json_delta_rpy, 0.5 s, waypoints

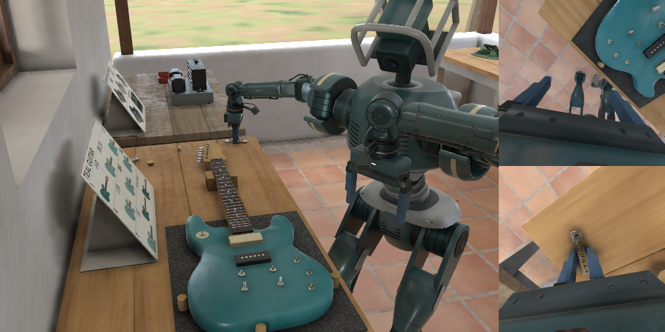R -32 -757 14, 2 0 -100, 74 67 1, 20. L 378 176 245, 0 0 -100, 0 -100 0, 110. Base. Camera 1145 660 745, -60 -68 -42, -75 67 -2

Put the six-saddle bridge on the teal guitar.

{"right": {"position": {"x": 0.0, "y": 0.0, "z": 18.0}, "rotation": {"roll": 0.0, "pitch": 0.0, "yaw": -0.5}, "grip": 0.00}, "base": {"forward": 0.2, "left": 0.4, "turn_left": 0.0}}
